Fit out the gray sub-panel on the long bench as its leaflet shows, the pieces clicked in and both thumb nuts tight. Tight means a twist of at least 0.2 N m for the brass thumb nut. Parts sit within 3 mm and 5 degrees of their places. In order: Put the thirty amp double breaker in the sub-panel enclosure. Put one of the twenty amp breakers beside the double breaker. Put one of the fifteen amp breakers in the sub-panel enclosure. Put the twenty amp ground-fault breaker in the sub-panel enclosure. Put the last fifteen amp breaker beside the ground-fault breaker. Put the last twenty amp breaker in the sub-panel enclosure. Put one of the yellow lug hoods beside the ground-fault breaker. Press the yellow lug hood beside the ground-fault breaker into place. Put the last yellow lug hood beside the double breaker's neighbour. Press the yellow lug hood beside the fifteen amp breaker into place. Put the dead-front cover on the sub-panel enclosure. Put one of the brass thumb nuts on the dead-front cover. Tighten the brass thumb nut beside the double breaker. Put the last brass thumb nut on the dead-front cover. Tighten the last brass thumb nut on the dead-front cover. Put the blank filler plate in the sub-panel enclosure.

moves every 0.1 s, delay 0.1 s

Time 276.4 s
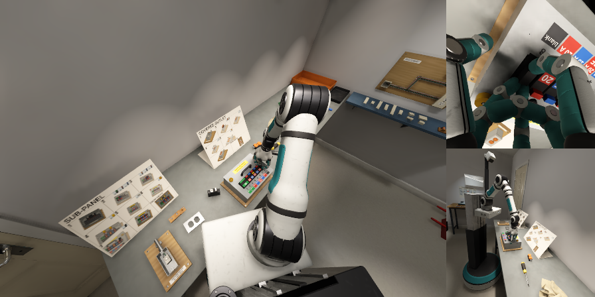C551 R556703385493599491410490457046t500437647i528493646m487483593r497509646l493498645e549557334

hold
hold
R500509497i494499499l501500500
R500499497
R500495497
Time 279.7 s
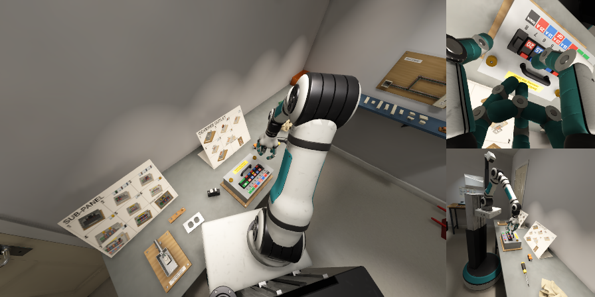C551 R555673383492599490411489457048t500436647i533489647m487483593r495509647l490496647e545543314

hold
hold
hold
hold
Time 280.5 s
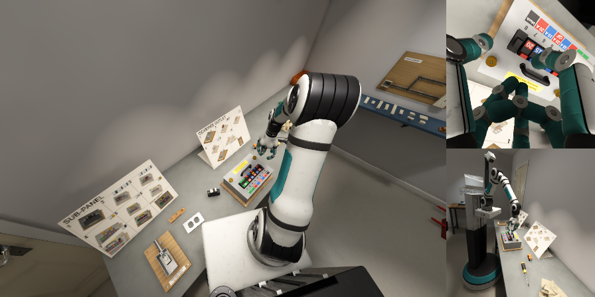C551 R555673383492599490411489457048t500436647i533489647m487483593r495509647l490496647e545542314

hold
hold
hold
hold
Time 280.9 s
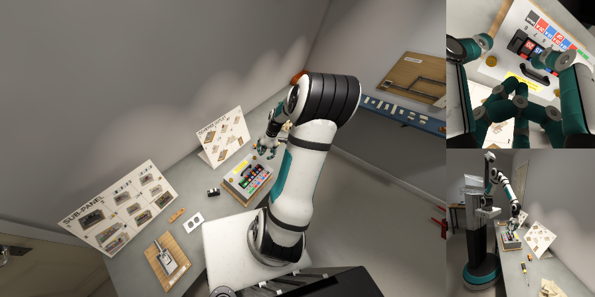C551 R555673383492599490411489457048t500436647i533489647m487483593r495509647l490496647e545542314

done
